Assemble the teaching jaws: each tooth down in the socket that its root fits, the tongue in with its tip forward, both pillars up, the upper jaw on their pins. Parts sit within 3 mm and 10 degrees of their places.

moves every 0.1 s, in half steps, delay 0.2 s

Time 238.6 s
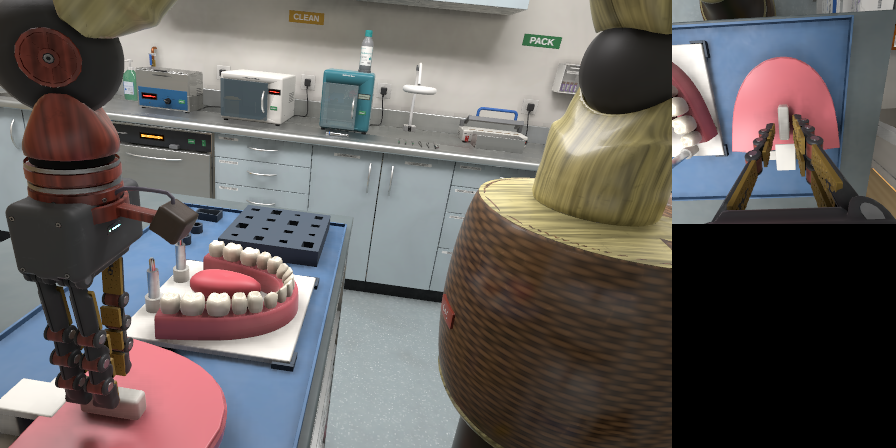C522 R453573325500600500490500401029e522430356

hold
R503508501
R504520500
R506528499
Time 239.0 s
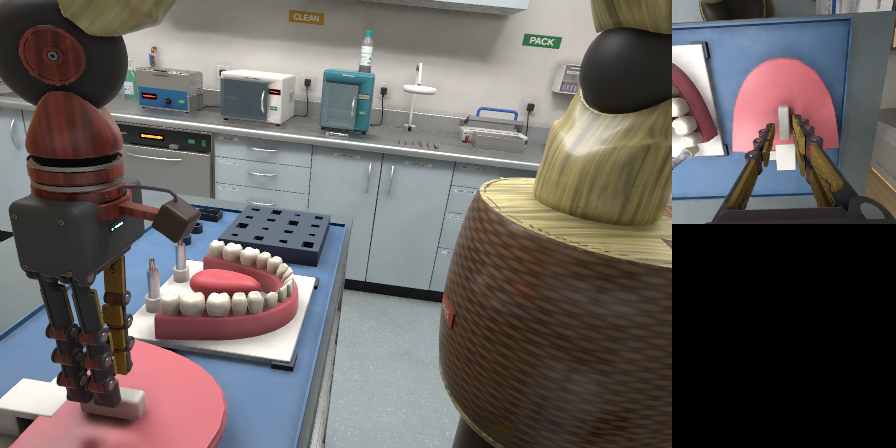C522 R453573325500600500490500401029e522430356

R503526501500500500472
R504518503
R502508504
R504502503
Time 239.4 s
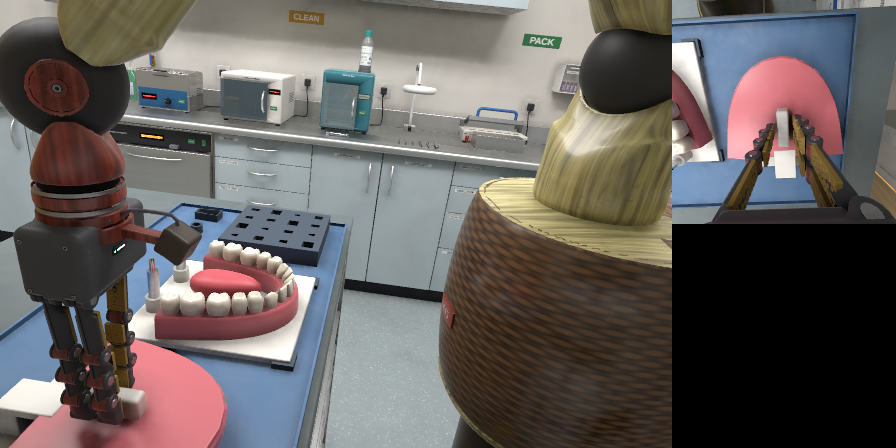C522 R454578325500600500490500401029e520433354

hold
hold
hold
hold
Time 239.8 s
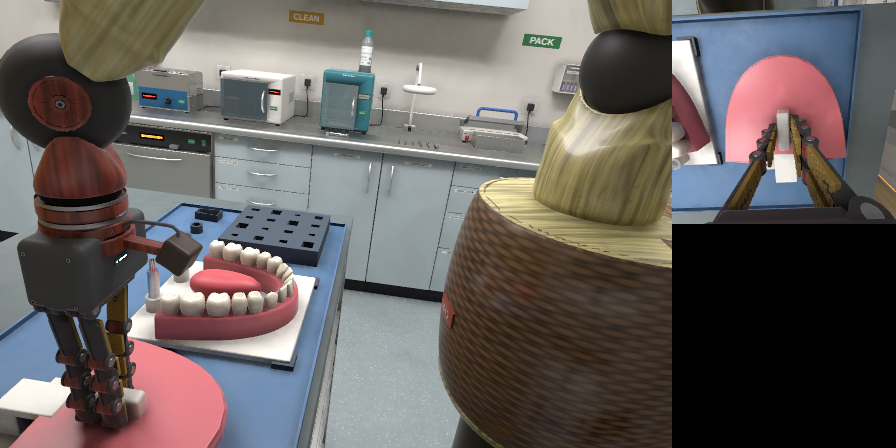C522 R454580325500600500490500401018e520434354

hold
R501474502
R501448502
R500412500
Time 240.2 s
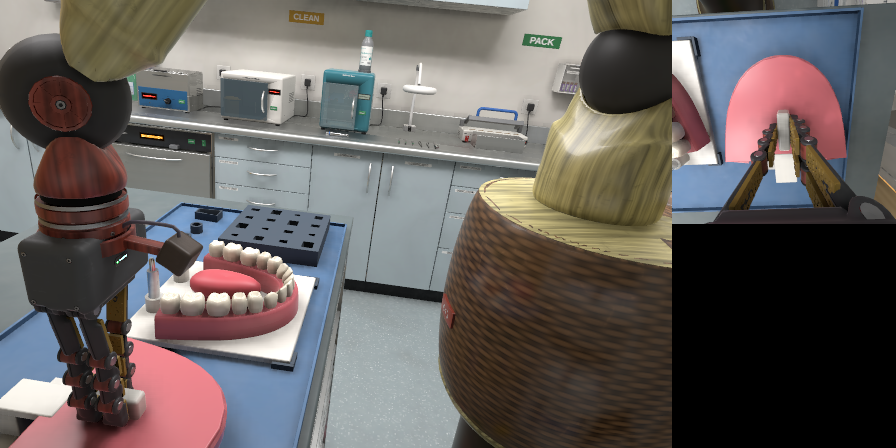C522 R454580325500600500490500401018e520434354

R502388504
R504382518
R509394538
R514430568
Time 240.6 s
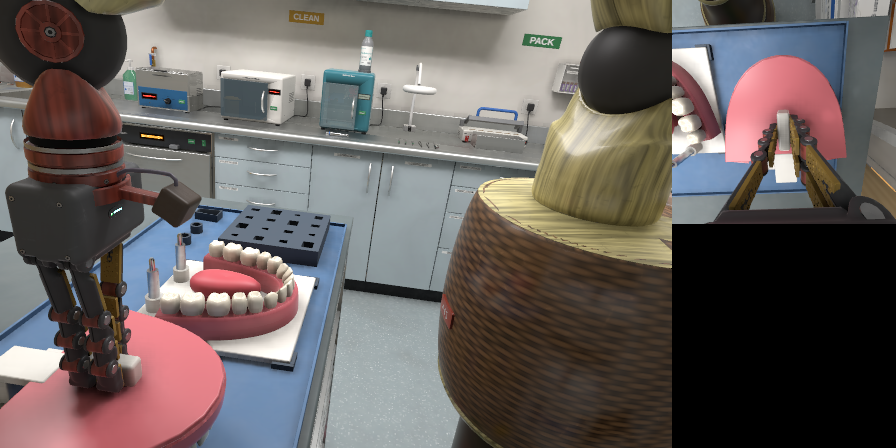C522 R454564325500600500490500401017e528423358

R519464597
R522488613
R523490615
R524490612
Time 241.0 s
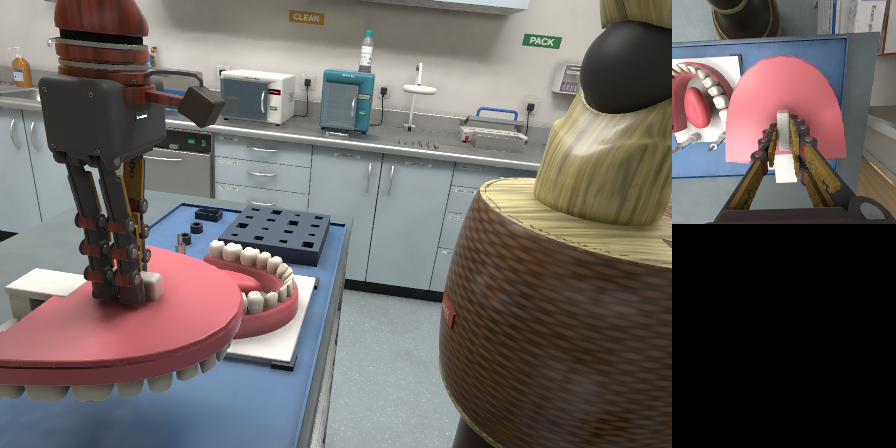C522 R457552340500600500490500401017e534415368

R526492612
R524492612
R523494615
R523496615
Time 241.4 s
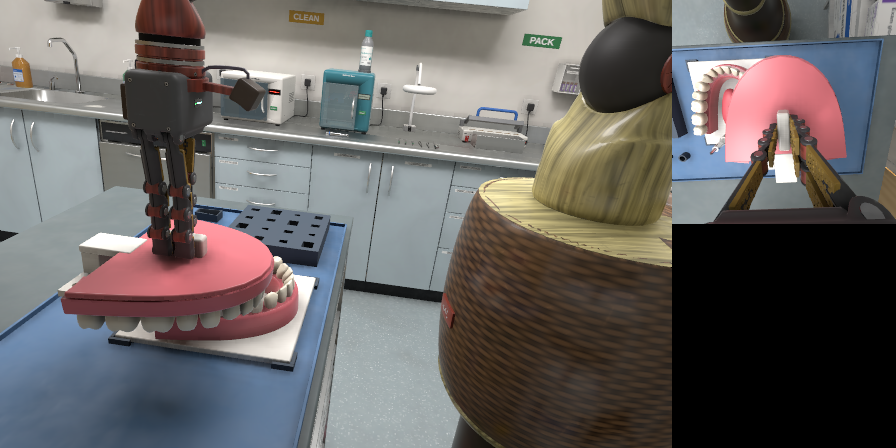C522 R462552363500600499490499401017e538411379

R525500610
R518512585
R513522556
R506518528
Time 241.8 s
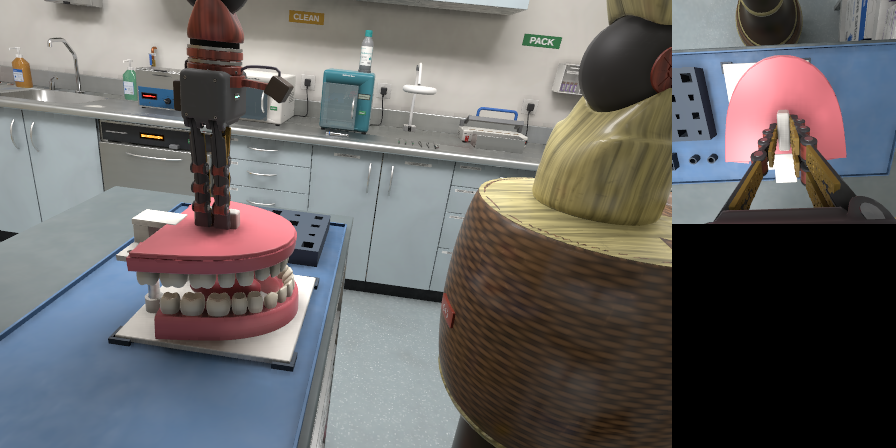C522 R466553385500600499490499401017e540409388

hold
hold
hold
hold
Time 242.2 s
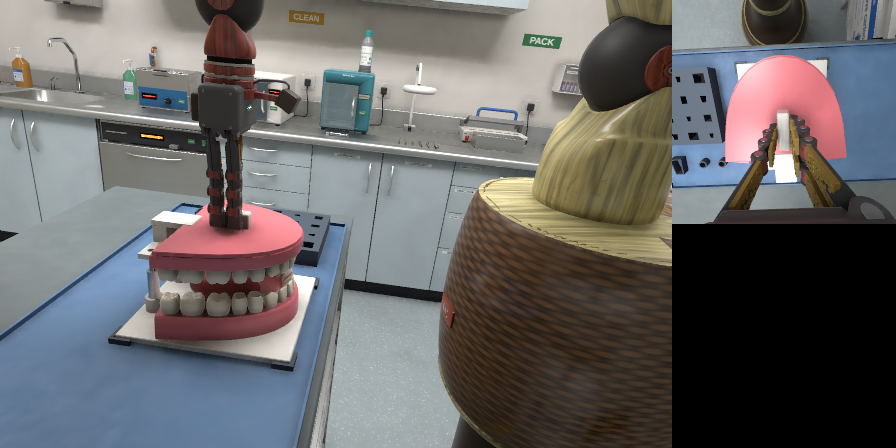C522 R467557390500600500490500401017e538410389

hold
hold
R502494504
R502494504
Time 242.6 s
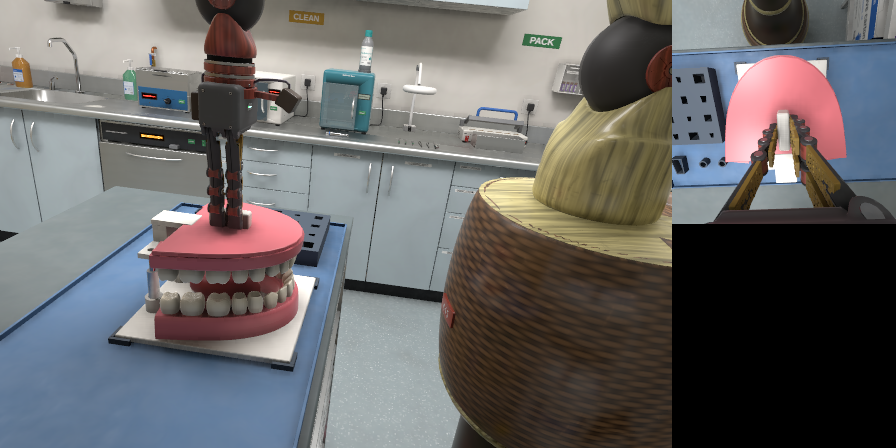C522 R467557390500600500490500401017e538411389

hold
hold
R501496502
R502498504500498500500
R502500504
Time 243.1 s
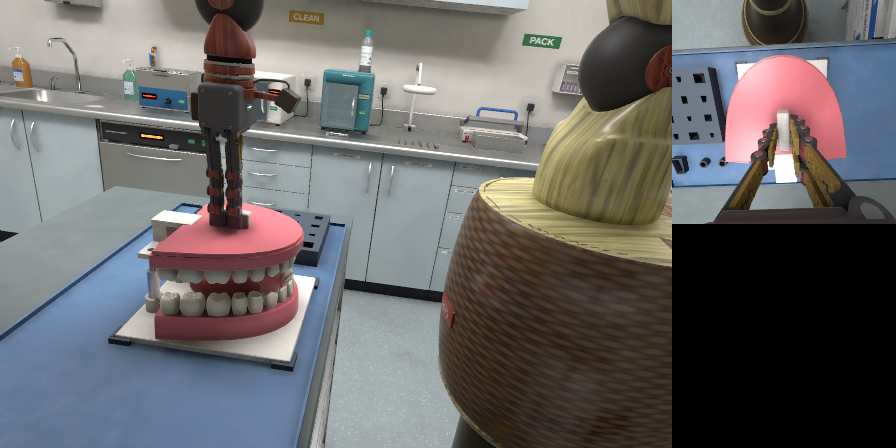C522 R467557390500600500490500401017e538411389

R502502504
R503504501
R503506501
R503502501
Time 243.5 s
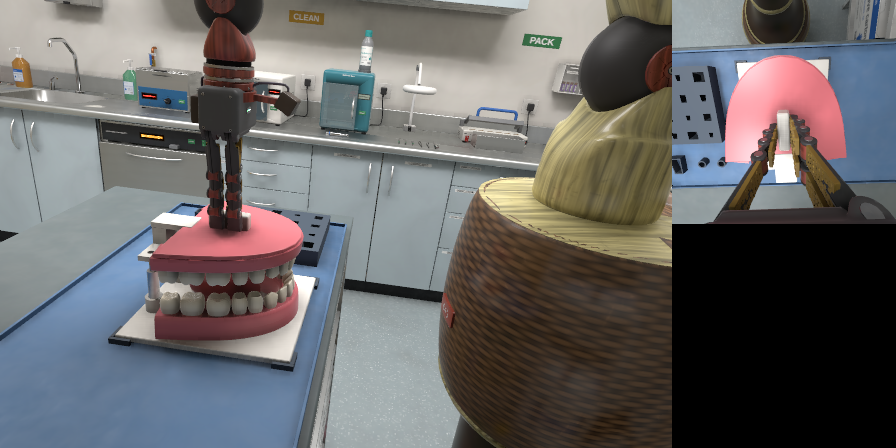C522 R467558391500600500491500400017e537412390

hold
hold
hold
R503500501
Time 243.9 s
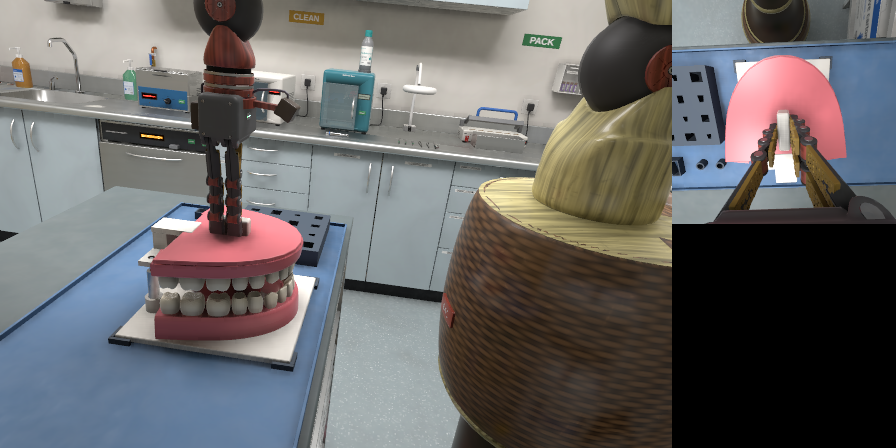C522 R467560391500600500491500400017e537412390

R503508501
R503512501
R501512502500500500516
R504506503
R504500503
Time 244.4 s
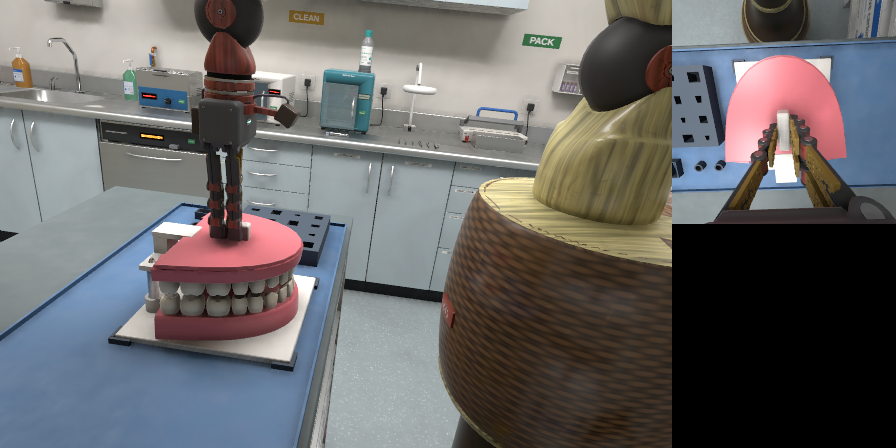C522 R467562391500600500491500400017e535414389

hold
hold
R503500501
hold
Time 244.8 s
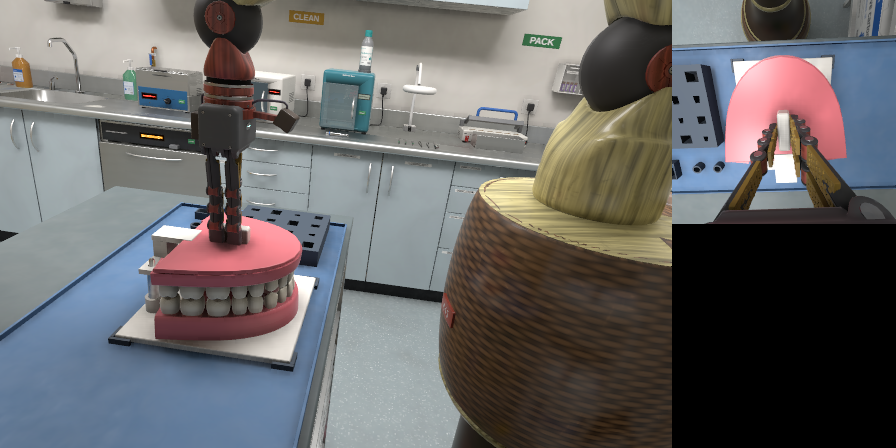C522 R467563391500600500490500400024e534414390

R503498501
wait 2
R503474501498500501540
R504448503500500500540
R508416503500500500540
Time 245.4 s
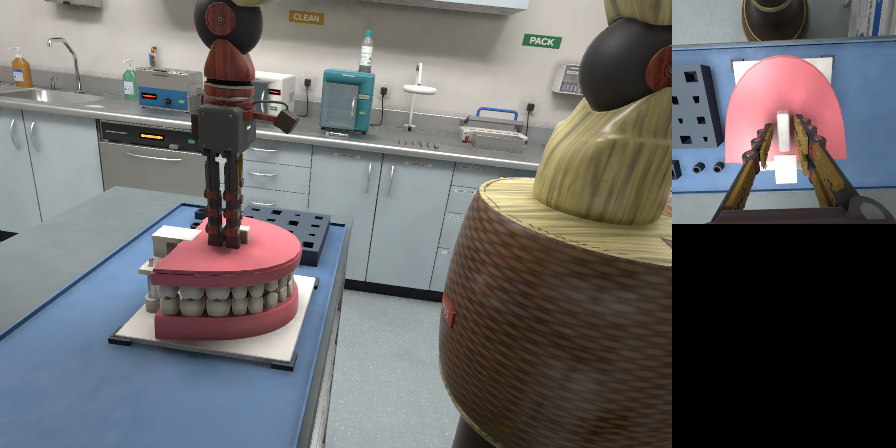C522 R467563391500600500490500400034e535413390

R518402500500500500540
R534400497500500500540
R551414496500500500540
R551440496499500498540
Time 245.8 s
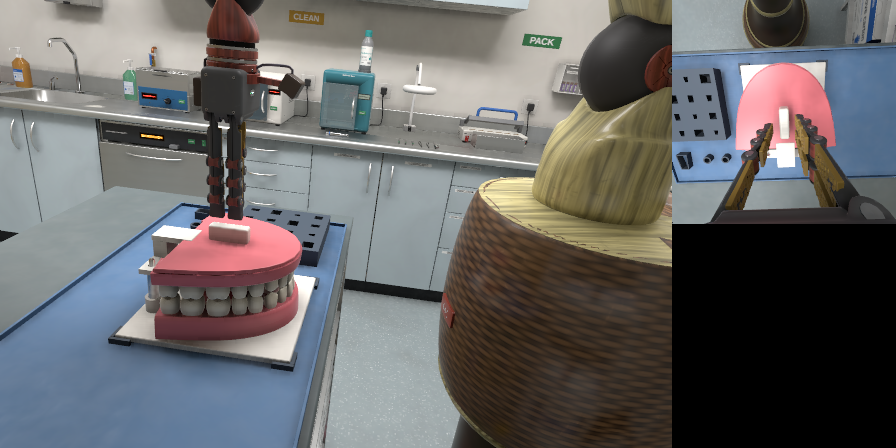C522 R469547391499600500490500400041e548404389

R539464497499500498540
R520484500499500498538
hold
hold
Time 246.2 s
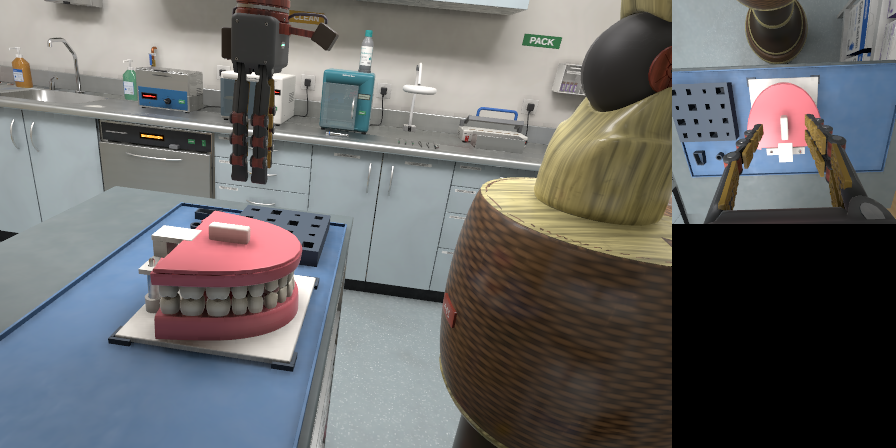C522 R478536389499600500491500400075e558399389

hold
hold
hold
hold
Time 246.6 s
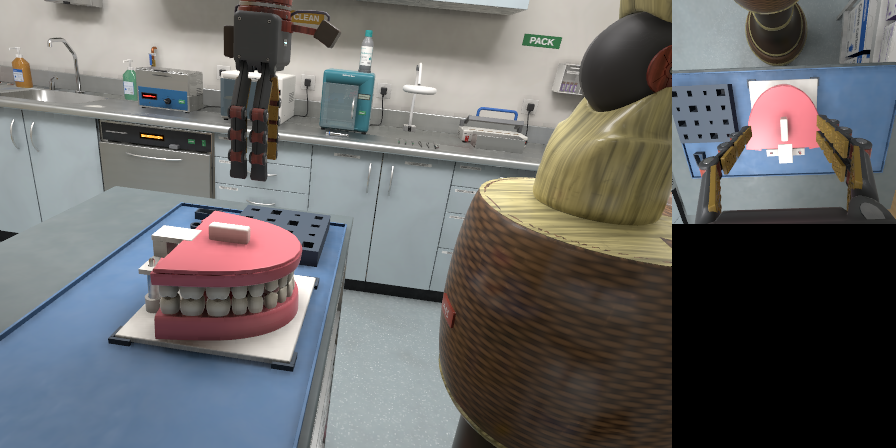C522 R478536389500600500491500400100e558399389

hold
hold
hold
hold
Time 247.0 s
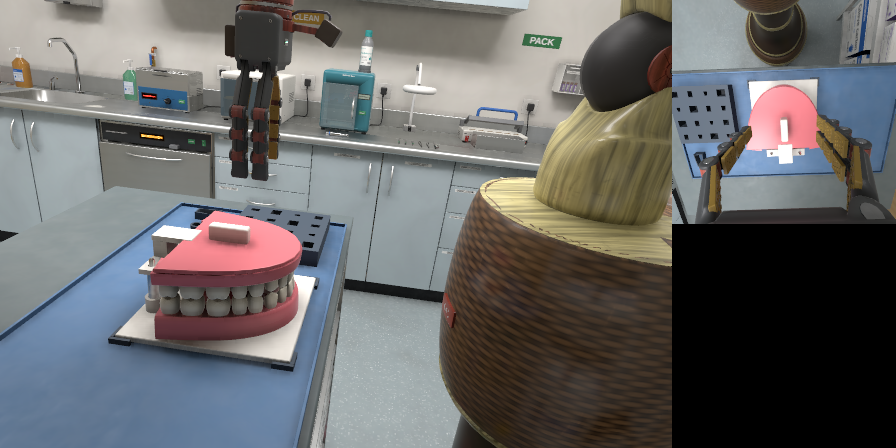C522 R478536389500600500491500400100e558399389

hold
hold
hold
hold
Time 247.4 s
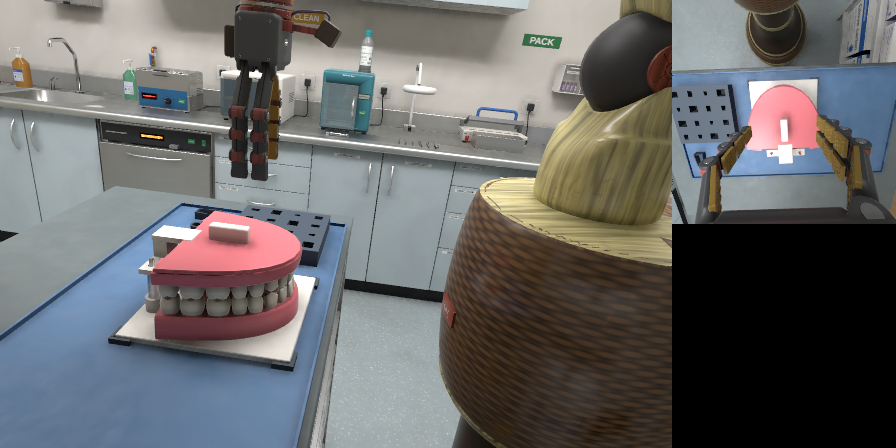C522 R478536389500600500491500400100e558399389

hold
hold
hold
hold
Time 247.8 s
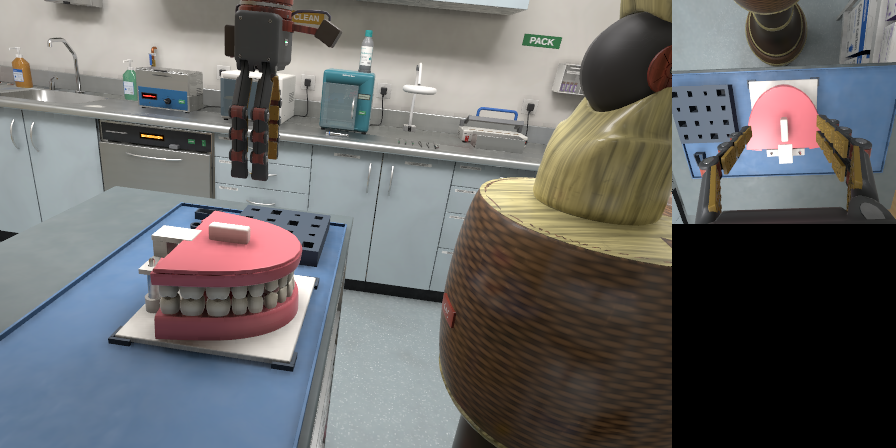C522 R478536389500600500491500400100e558399389

done
